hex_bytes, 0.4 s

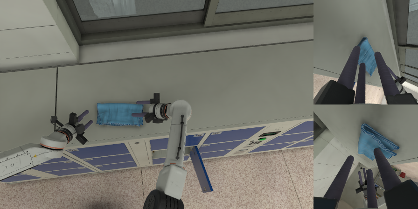R -91 1075 403, -77 60 24, 56 80 -19, 59. L -329 1048 359, 26 67 70, 24 -74 62, 44. Camera 2153, 0 93 37, 100 0 0

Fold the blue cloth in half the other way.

86C8037B182C58E61371E8048028028008008009F5
